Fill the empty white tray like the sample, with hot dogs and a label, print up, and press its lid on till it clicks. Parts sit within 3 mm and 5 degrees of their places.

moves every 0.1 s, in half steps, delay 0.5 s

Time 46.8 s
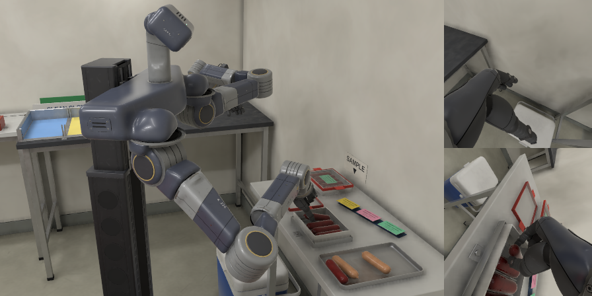C521 R563661533550586504486504599009t516530624i516564626m507545563r490543556l478542551e511629437 L510621680540584464450487415096t515512623i521394624m504394625r487393622l472396602e531579629

R499496498
R497480495500502500500t501498500
R498464493498506499500i500501500m500500502r500499501l500499501
R498468479497516497500t500501500m500499506r500499502l500500503
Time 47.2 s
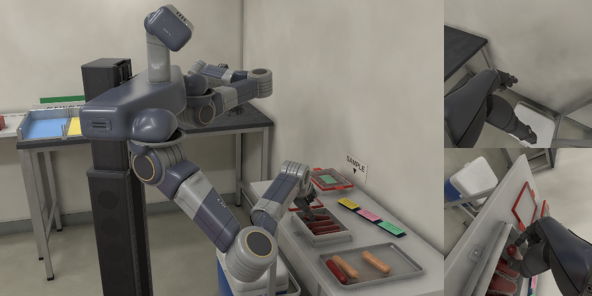C521 R563661533550586504486504599014t515527624i516567626m507545563r490543556l478542551e511629437 L510621680540584464450487415096t515512623i521394624m504394625r487393622l472396602e531579629

R497480466498528493500i499500499m500498507r500498506l500499504
R500492458496534493500t499501500m500499507r500499504l501498506
R500498458496534493500m500500502r501497504l501498504
R499500460496534493500m500500502r500498504l501500502
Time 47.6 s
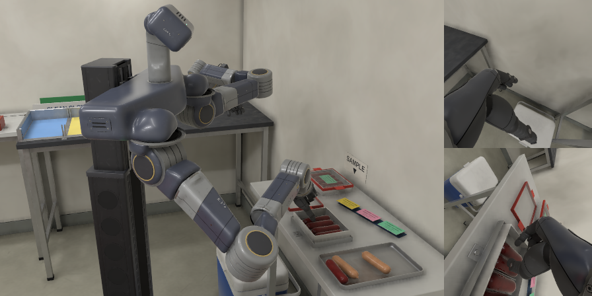C521 R563658532550586503487504599017t516525624i516568626m507545563r490543556l478542551e512627437 L510621680540584464450487415096t515512623i521394624m504394625r487393622l472396602e531579629

R499500460496534493500m500500502r500499503l500500502e487512494
R500500458496536491500e490510497
R500500458496536491500m499500502r500501501e489514501
R502500459496534493500m499501502r500501501l501499501
